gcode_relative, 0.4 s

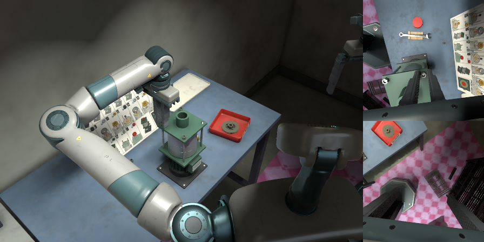R 455 -345 419, 1 0 -100, 0 -100 0, 128. L 539 266 267, 0 0 -100, 77 63 0, 21. Base. Camera -313 318 1088, 71 -10 -69, -14 -99 0

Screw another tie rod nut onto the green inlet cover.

T2 G91 G1 X0.0 Y-0.2 Z-0.4 A-0.2 B-0.4 C32.2 S20.7
